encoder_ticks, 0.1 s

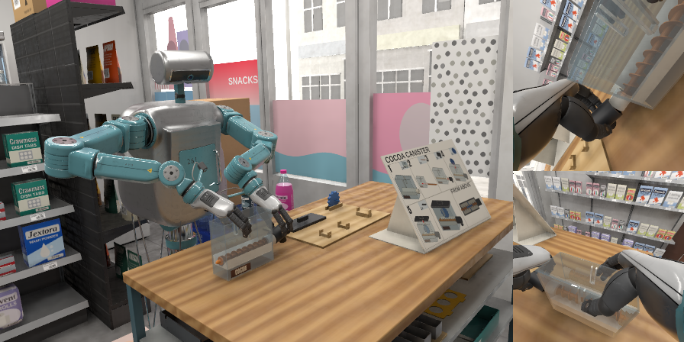R joints 84 77 -92 116 60 -33 76, 509 -282 120, 11 54 -83, 98 -21 0, 58, tips 15 11 124, 21 84 125, 4 84 125. L joints 79 -15 -92 63 27 -81 63, 543 -124 63, 19 27 -94, -95 29 -11, 34, tips 14 -22 124, 21 -71 125, 4 -71 125. Torso joints 320. Base. Camera 1152 -1108 493, -56 81 -21, 83 56 -5
2999,2925,1002,3363,2727,1676,2916,58,15,11,124,21,84,125,4,84,125,2950,1876,1000,2769,2355,1123,2768,34,14,-22,124,21,-71,125,4,-71,125,320,0,0,2048

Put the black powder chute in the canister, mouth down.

2999,2925,1002,3363,2729,1677,2916,43,18,44,117,20,63,122,4,71,123,2945,1872,997,2762,2351,1128,2770,19,16,-53,115,20,-52,120,4,-59,121,320,0,0,2048
